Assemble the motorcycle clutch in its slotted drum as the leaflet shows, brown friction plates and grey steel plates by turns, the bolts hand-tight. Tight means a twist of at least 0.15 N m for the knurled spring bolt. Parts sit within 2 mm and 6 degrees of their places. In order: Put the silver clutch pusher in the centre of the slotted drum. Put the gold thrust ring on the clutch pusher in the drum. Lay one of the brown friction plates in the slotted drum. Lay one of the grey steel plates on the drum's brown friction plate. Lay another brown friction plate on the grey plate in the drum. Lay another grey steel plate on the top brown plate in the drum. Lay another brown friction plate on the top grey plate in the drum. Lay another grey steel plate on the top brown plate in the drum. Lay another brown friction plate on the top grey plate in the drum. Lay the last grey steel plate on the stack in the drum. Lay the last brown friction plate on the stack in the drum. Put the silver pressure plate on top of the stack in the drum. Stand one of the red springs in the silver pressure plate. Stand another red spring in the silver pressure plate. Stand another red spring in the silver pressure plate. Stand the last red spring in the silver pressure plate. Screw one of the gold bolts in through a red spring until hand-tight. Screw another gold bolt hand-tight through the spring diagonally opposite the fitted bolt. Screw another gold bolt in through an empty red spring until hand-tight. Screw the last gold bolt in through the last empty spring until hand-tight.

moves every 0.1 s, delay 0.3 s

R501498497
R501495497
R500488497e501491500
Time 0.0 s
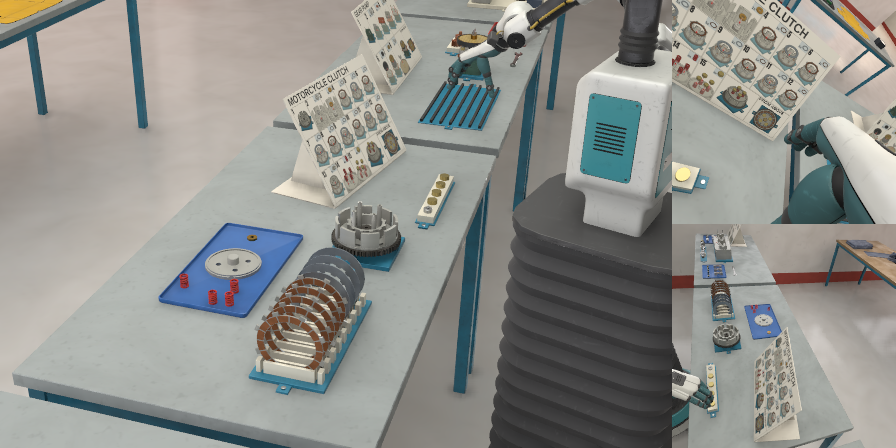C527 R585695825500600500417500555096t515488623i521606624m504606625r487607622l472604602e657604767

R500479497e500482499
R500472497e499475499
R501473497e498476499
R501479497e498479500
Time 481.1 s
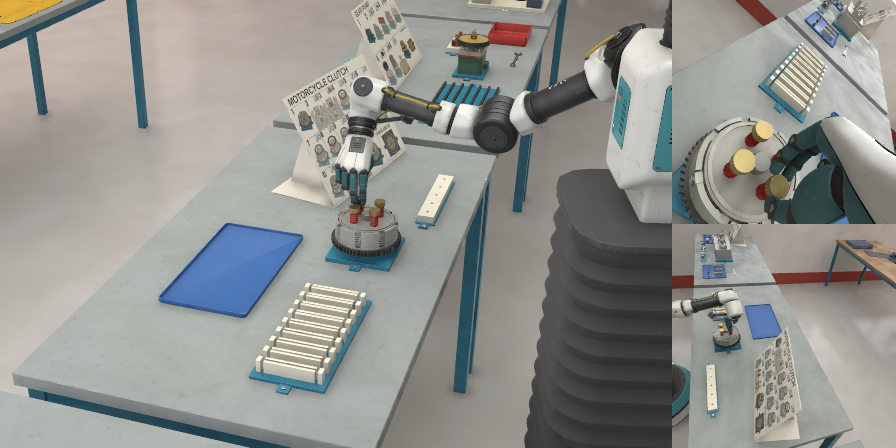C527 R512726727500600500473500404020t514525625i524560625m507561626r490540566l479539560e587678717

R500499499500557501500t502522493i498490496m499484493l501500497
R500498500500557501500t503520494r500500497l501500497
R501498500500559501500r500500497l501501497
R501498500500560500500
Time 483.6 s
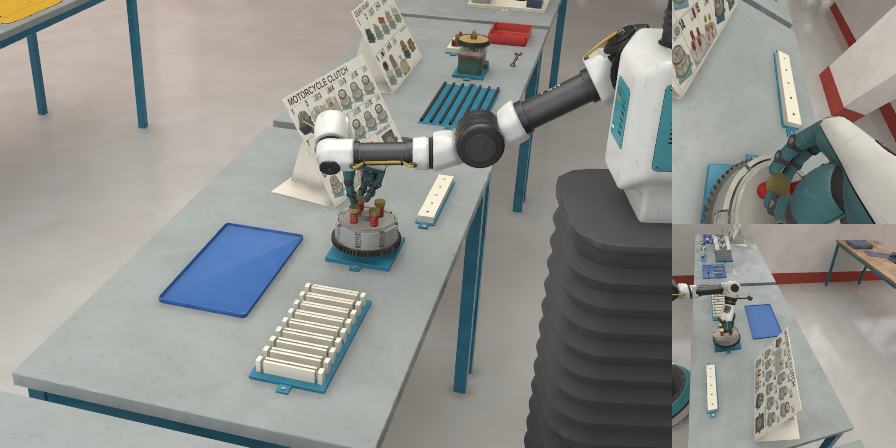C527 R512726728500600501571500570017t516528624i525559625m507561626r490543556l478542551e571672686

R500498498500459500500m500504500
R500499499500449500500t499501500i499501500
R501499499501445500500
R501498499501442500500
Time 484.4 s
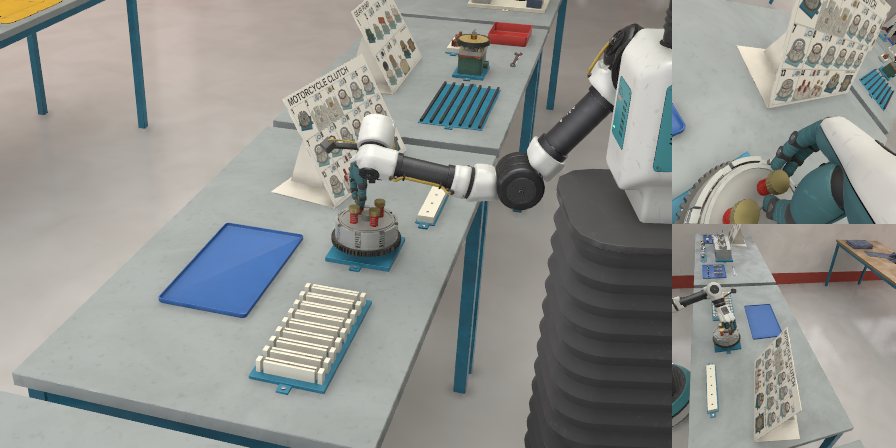C527 R512726727501600500476500597025t516526625i524565626m507567626r490543557l478542551e593694684

R501498498500441501500
R500498498500440500500
R501498499499440500500
R501498499499442500500i500502501m500502500r500499502l500499501
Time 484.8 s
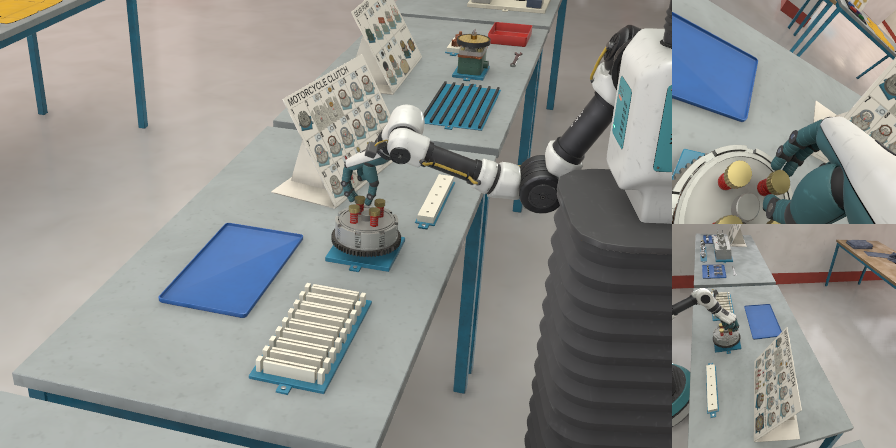C527 R512726727500600501414500551025t516526625i525564625m507567626r490543557l478542551e607701694

R501498499499443500500i500503501m500501499r500500503l500499503
R501498499499443500500t499501500m499500499r500498506l501497504
R501497500498444499500i499501500r500499504l501499506
R501497500498445499500r499500503l500500504
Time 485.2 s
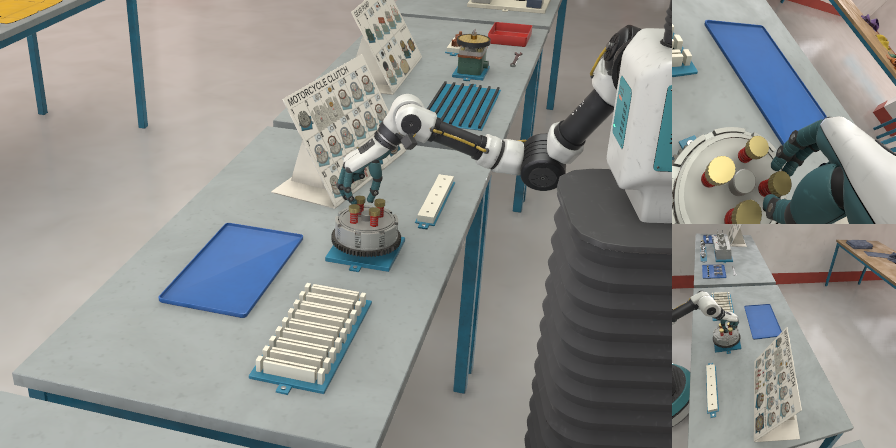C527 R513726727500600502403501474026t516526625i525565625m507568626r490542558l478541551e611697713

R501497499499449499500r500500502l500500503
R501497499499454500500r500500502l500500502
R501497498499463500500
R503498497499478499500r500500502l500500502
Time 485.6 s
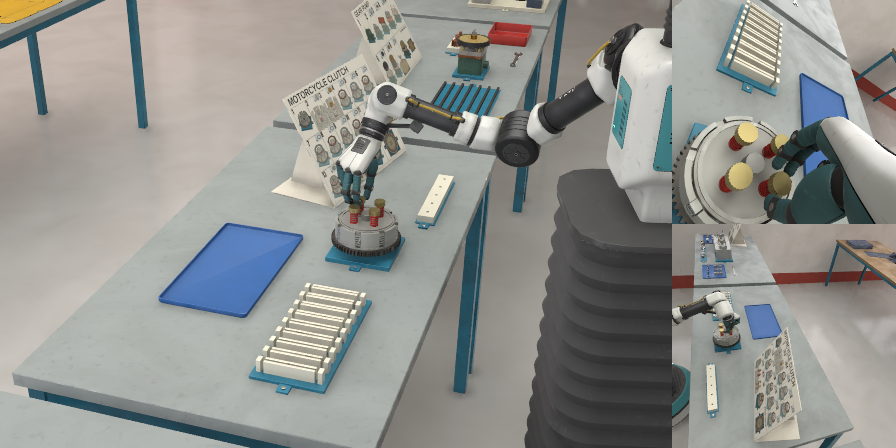C527 R513726727500600501447501415026t515527625i524567625m506568625r490542563l478540557e598686719

R504499497500491499500r500499501
Rm501503501r500499501
Rm501504501
Rt500504500i500496500m501499501r500500501
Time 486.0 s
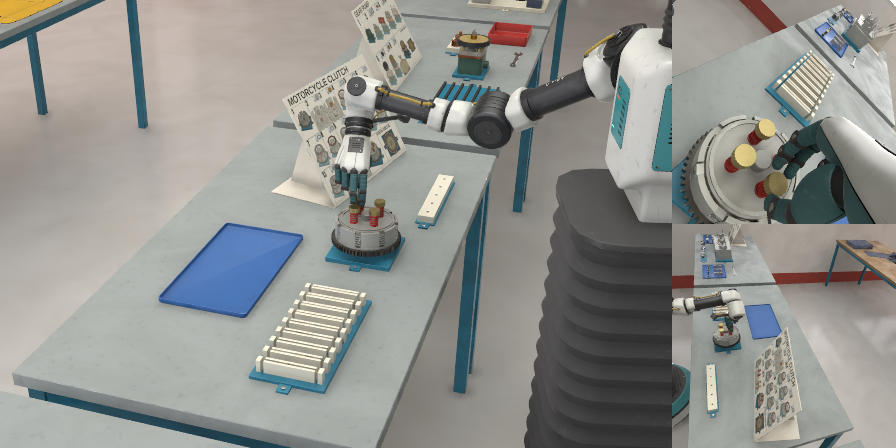C527 R512726727499600500486499401024t515526625i524567625m506565625r490541565l478539559e583674716

R502499498501501499500t500506500i500495500m500497501
R503500498501502499500i500495500m500496501
R503500498500504500500t500501500i500494500m500495500
R502500498500507500500t500501499i500495500m500494499
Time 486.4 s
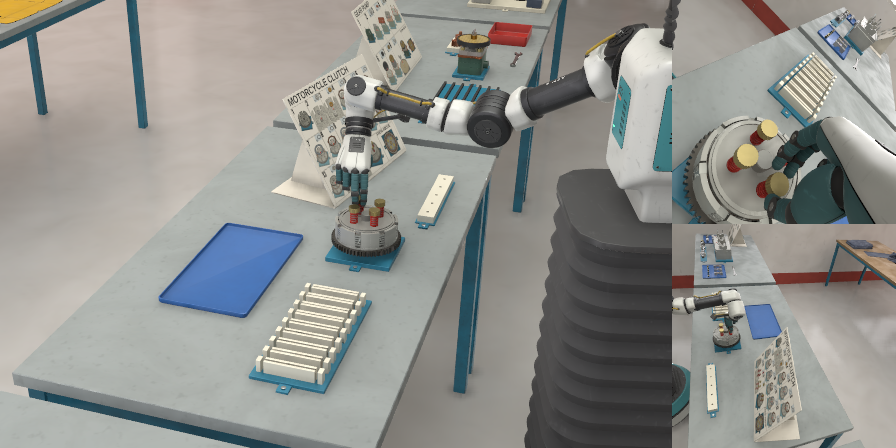C527 R512726727499600500487500401023t515527625i524565626m506565625r490540566l478539560e582673715

R502500499501515500500i500494500m500499499
R501500500501525499500t502515496i499496498m500495498r500500499l501500499
R502500500500538499500t504528491i498491496m499490495r500500497l501500497
R501500499500548500500t505538485i497486493m499483492
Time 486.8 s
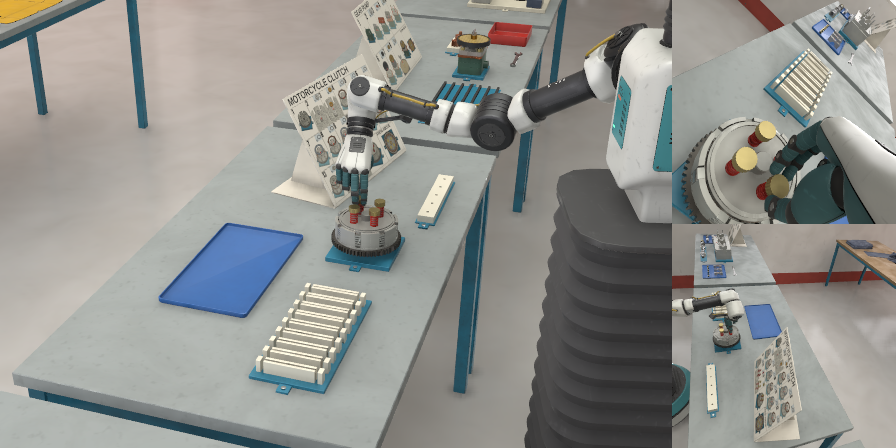C527 R513726727499600500481500402019t514526625i524559626m506561626r490541566l478539560e584675716

R501499499500555501500i497484493r500500497
R501499498500558501500r500500497l501500497
R500499499500559500500t505534485m498482491
R500499499500559500500m498481491r500500497
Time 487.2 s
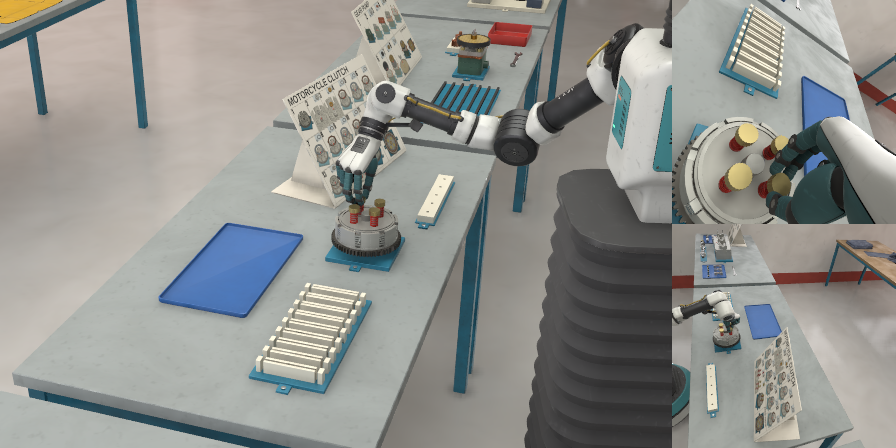C527 R513726727500600501435501424015t514530624i524559625m507562625r490540564l479539557e597685719

R500499499500560501500r500500497l500500498
R501499500501560501500
R501499500501560500500t504533486r500501497l500500498
R501499500501560500500
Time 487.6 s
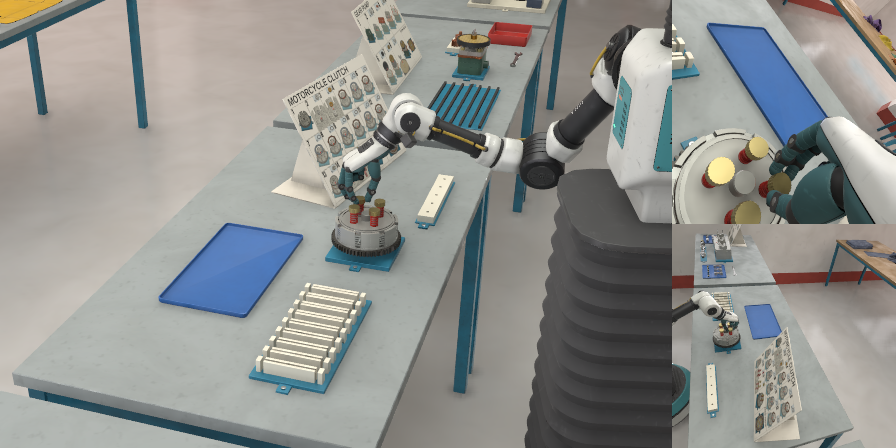C527 R512726727501600500400501492014t515531624i524559625m505563626r490540560l479539555e610696713

R502499501501561500500
R503499501501562500500t508532486m500480490r499501499l500501499
R503499501501559499500
R504499501501552499500t514532486m499478489r499501499
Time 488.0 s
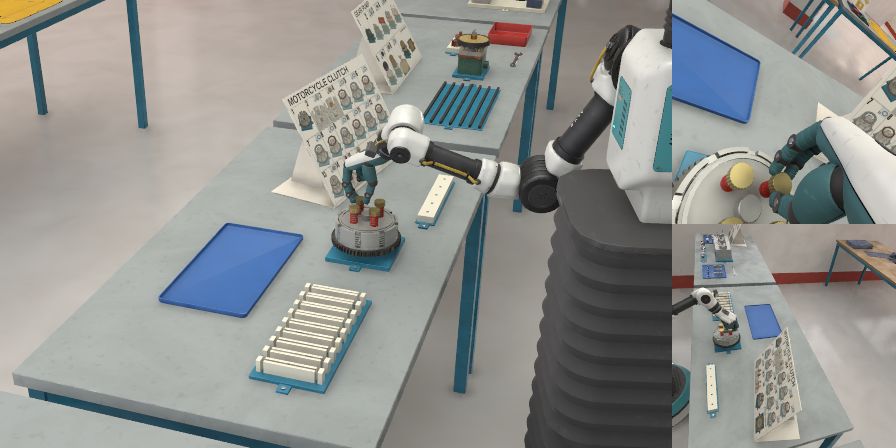C527 R512726727500600499425500566014t510532624i525558625m505564626r491541557l479539552e607701695

R506498501501543499500t517531487i496488495m497477489r500501499l500501499
R507498501500533499500t520531487m496476489
R508498500500524499500t520531487i497491496m497475488r500501499l500501499
R508498501500515499500
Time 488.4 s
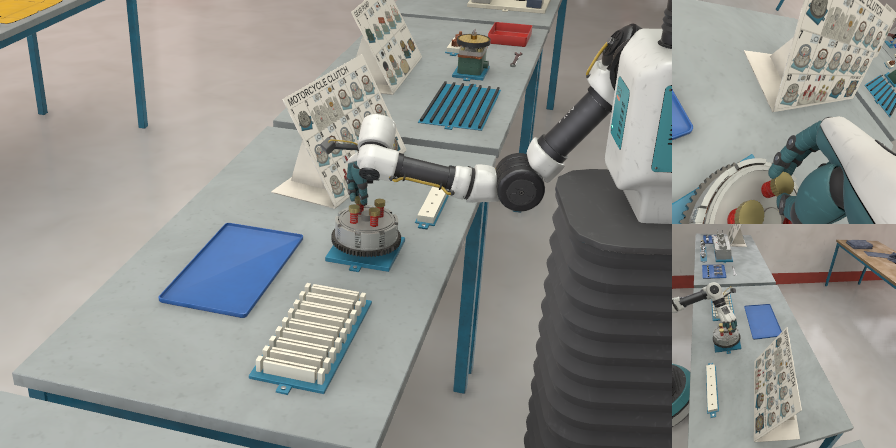C527 R511726727499600500489500599011t503533622i524554624m509565626r490542557l479540552e593695684

R509498501t507530486m506480491
Rt497524488
Rt495523488i497489495m494480491
Rt498522489m497481491
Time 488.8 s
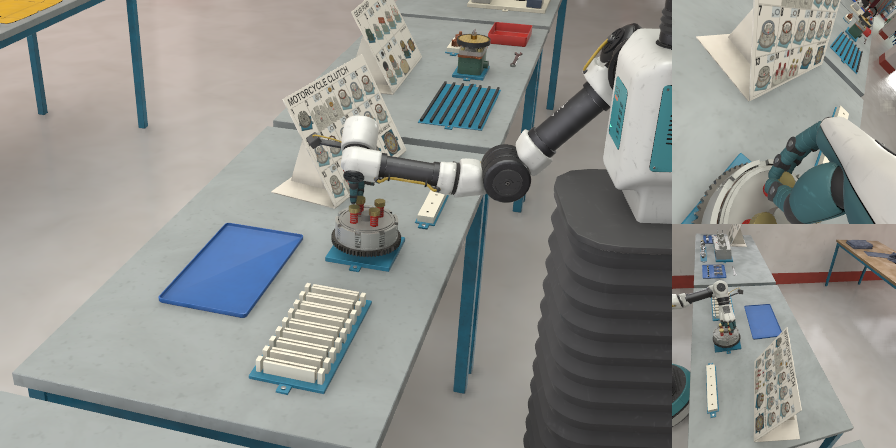C527 R510726728499600501516500599001t524542621i524552623m511565626r490543556l478541551e586690683

R509498497500500498500t496516493i498493497m498483493r500500502l500500501
R510498497500499498500t493501499i500504500m500493496r500498506l501499503
R509498497500497499500t491487503i501513502m499502499r500498505l501498507
R509498498500494499500t491483503i501514502m499503499r500498507l501498505
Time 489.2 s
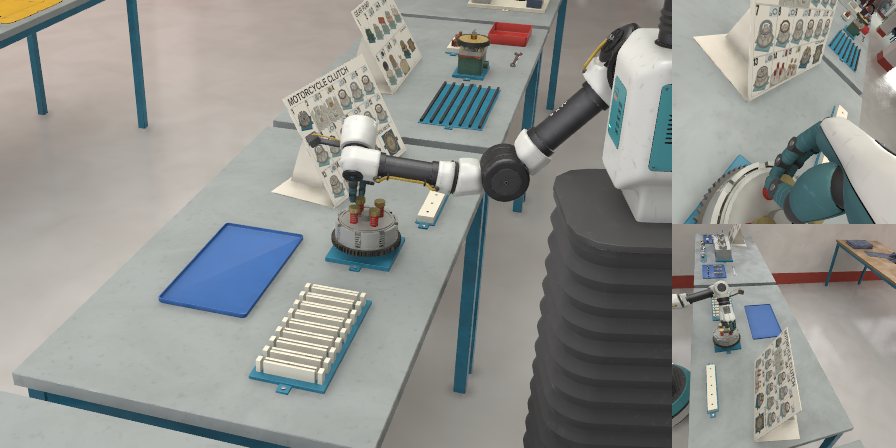C527 R510726728499600500516500599001t524542621i523553623m508564626r490543556l478542551e586689683

R508499498499481499500t489482503i501513502m499503499
R504499499500465500500t488488500i500507500m499502499r500500504l500500502
R500500500500454500500t496496500i500501500r500500502l500500502
R498500500500452500500t500501500
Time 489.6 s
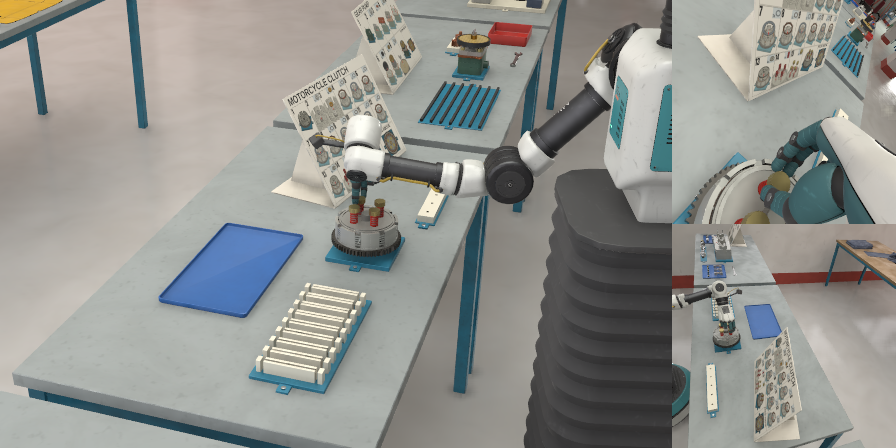C527 R512726727500600500510500600022t519529624i524566625m507567626r490540563l479539557e587690683

R498499499500466500500t503504500i500498500r500500501l500500502
R500497498500484501500m500500501
R500497498500496501500i500499500
hold
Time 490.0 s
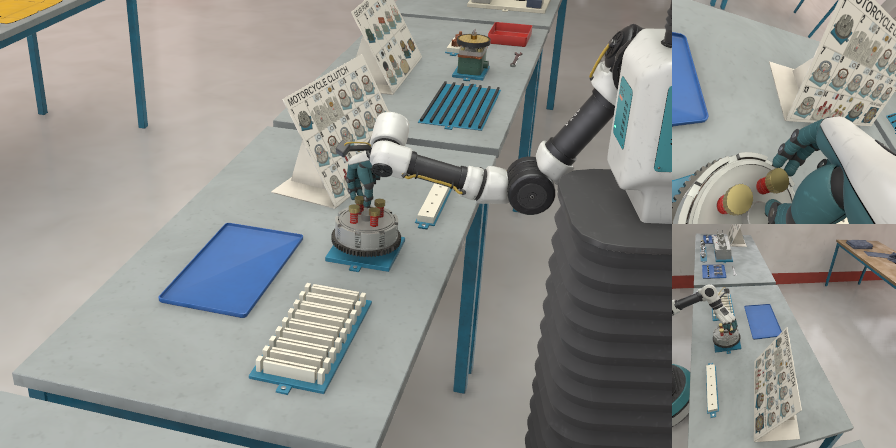C527 R513726727500600500453500588030t513523624i524569626m506568625r490540566l478539559e599698686

Rm500499500
hold
hold
R501499500
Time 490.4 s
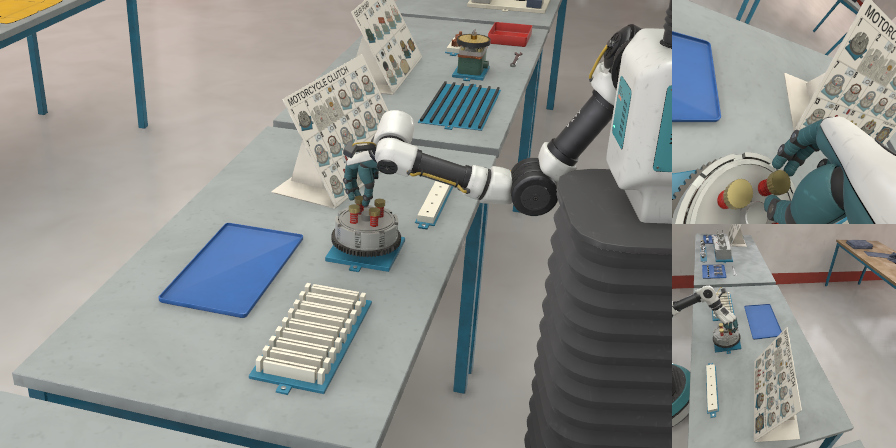C527 R512726727500600500447500585027t515526624i524568626m506568626r490540566l478539560e601699688

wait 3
R501497500t500504500i500494500m500494500
R500497501500501500500
R500497501500502500500t500504500i500494500m500494500
R500497500500503500500t500499500i500494500m500494500
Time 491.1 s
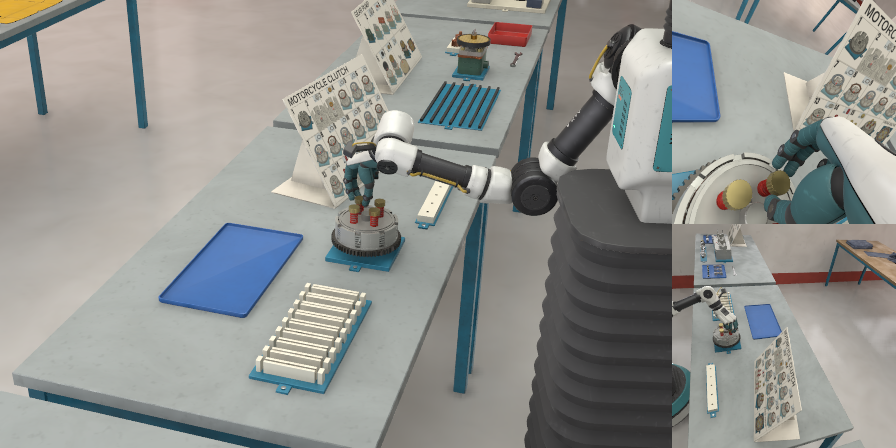C527 R512726727500600500447500585026t515526624i524567626m506567626r490540566l478539560e601699688

R501498499500504500500i500496500m500499500
R501498499500507500500t501514497i499494498m500494497r500500499l501500499
R501498498500512500500t503527491i498489495m499489494r500500497l501500497
R501498498501516500500t504531488i497487494m499487493
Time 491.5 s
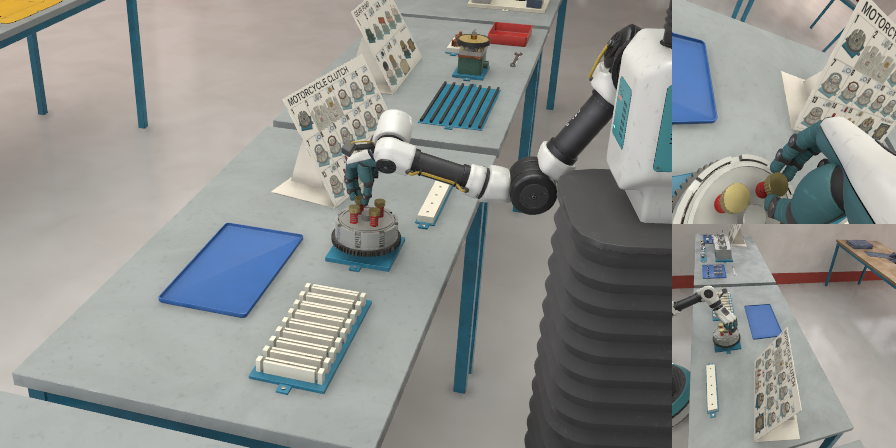C527 R512726728500600500449500586020t515526625i524561626m506561626r490540566l478539560e600699688

R501497499501519500500r500500497
R501497500500519500500t507531487i497485494m500485493r500500497l501500498
R501497500500519500500t508532487i497484494m500484492l501500498
R502497500500520500500t509532487i497485494r500500497l500500498
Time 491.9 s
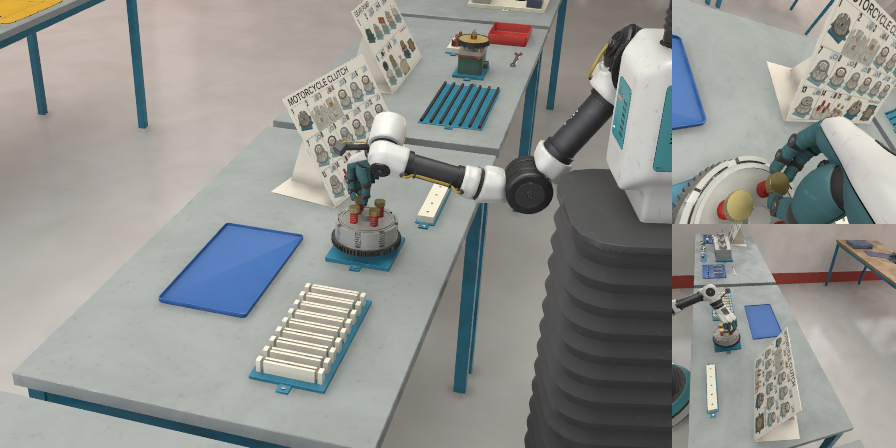C527 R512726728500600500464500593016t512530624i524560625m506561625r490540564l479539557e598698686

R502497500500520500500t510532486r500500497l500500498
R502497500500520500500
R502497499500519500500t513533486m497482491r500501497l500501498
R502497499501518500500t515532486l500501498
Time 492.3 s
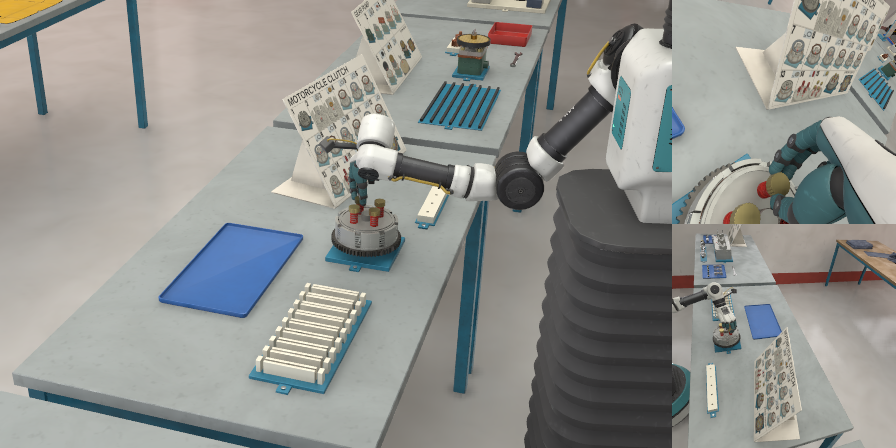C527 R512726728500600500490500600015t509530624i525558625m508562625r490540561l479539555e593694684

R502497500500512500500
R502497500500506500500t518532486r500501499l500501498
hold
Rt520532486r499501499l500501499
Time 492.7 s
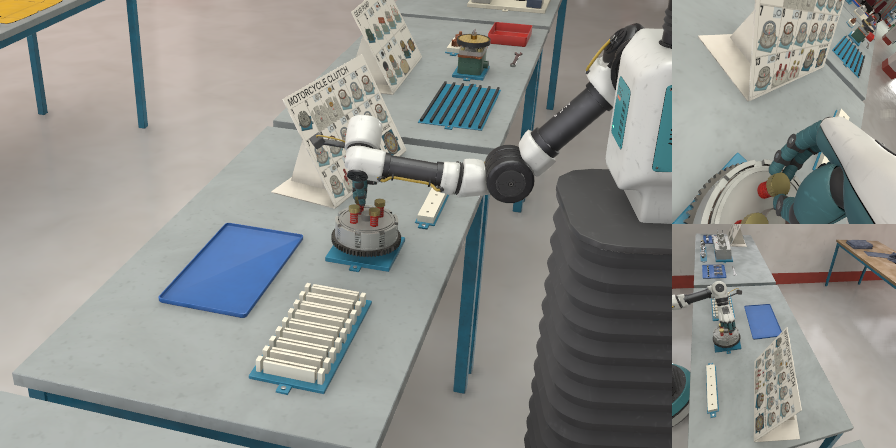C527 R512726728500600501514499599014t507531623i525558625m507561625r490541557l479540552e587690684

hold
Rt511517495i498493497m499491496r500501500
Rt499500500i500499500m500500501r501500500
Rt500498500i500502500m500502500
R501497499t500496500i500504500m500504500
Rt503492500i501512500m500511499r500499502l500499502
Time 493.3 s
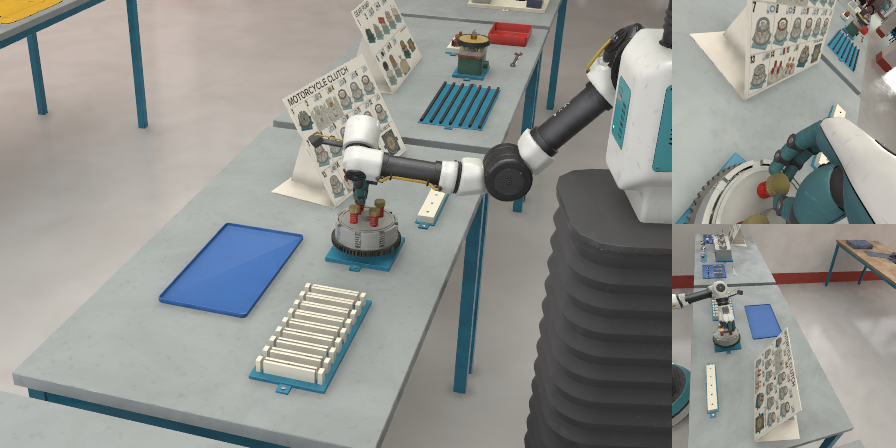C527 R512726728500600500516500599014t507531623i525558625m507561625r490542556l478542551e586689684

Rt507479500i500525500m500520500r499499502l501498503
Rt507481501i499522501m500519500r499499506l501498505
Rt506488500i498513500l500499503
Rt505492501r500500503
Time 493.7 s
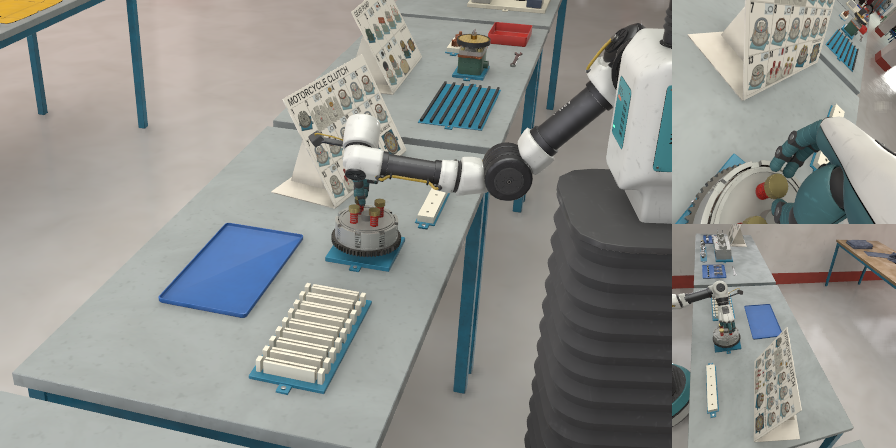C527 R512726728500600500517500599028t507524623i526566625m507569625r491541557l478541552e586689684

Rt506492501r500500502l500500502
Rt506492501r500500502
Rt507491500
Rt508490500r500500502l500500502
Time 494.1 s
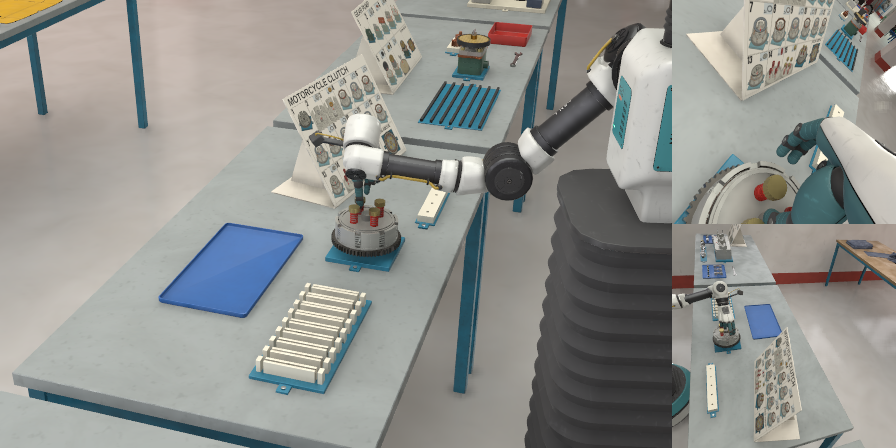C527 R513726729500600501517499599055t511514624i524584625m507585625r490541562l478539556e586689684

Rt508489500r500500502
Rt509488500
Rt509487500l501500501
Rt509486500
Rt510486500
Rt510485500
hold
R497493496t511484499
R497483495
R497475495500498501500t511483499
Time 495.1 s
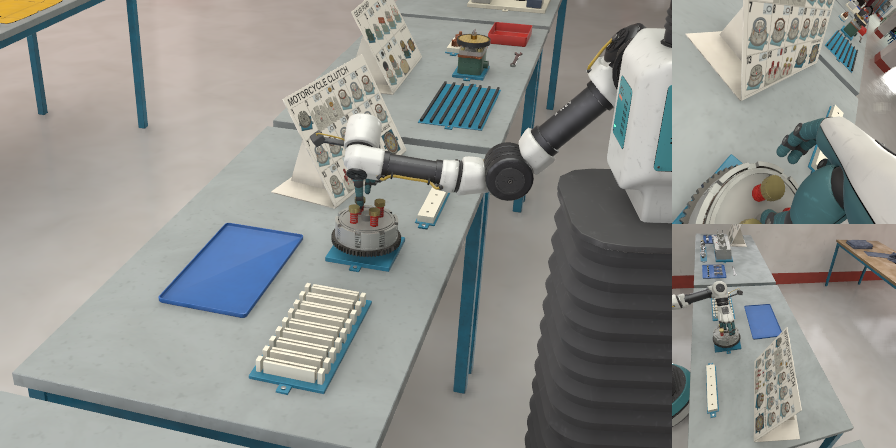C527 R513726729500600501516499599057t513512624i524584625m507585625r490540566l479539559e586689684

R497476494499493501500
R502481495499487499500t496503500
R506478493499481499500t492511500
R510474488500476500500t492512500
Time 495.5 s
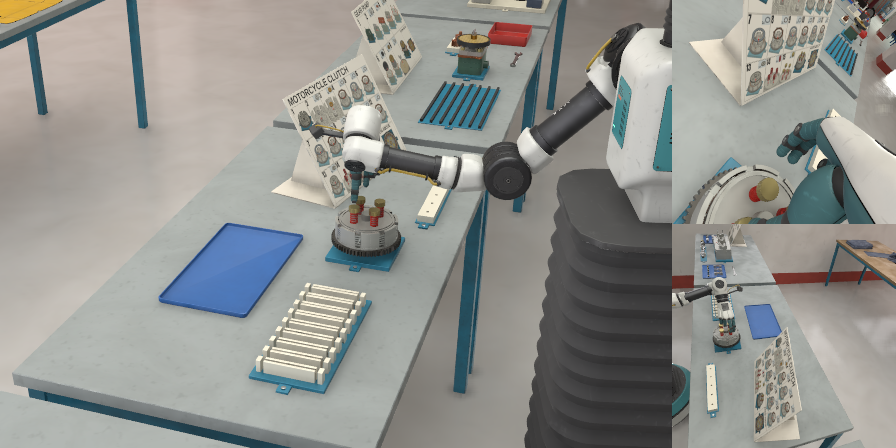C527 R512720728500600501514499599070t523499624i524584625m507585625r490540566l479539559e585689684

R512471482500472500500t496507500
R512472478500472500500
R511473477500474500500
R509478480500479500500
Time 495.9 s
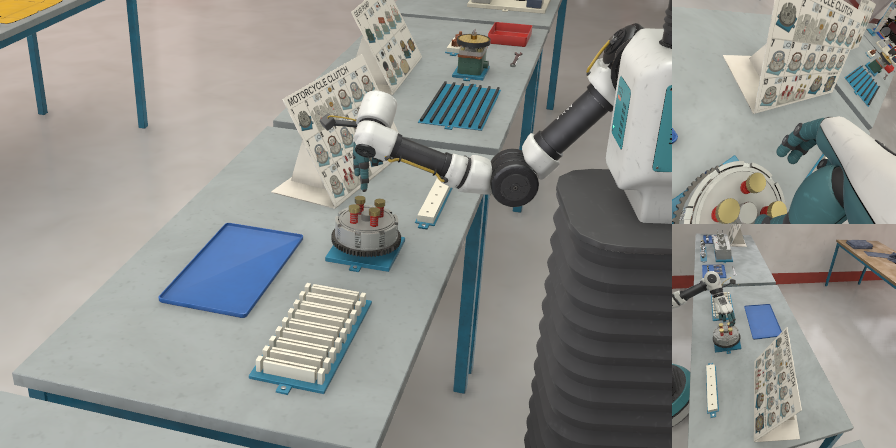C527 R514712725500600500487500599062t516508624i524584625m507585625r490540566l479539559e589692683

R507482486500484500500
R505488491500490500500
hold
hold
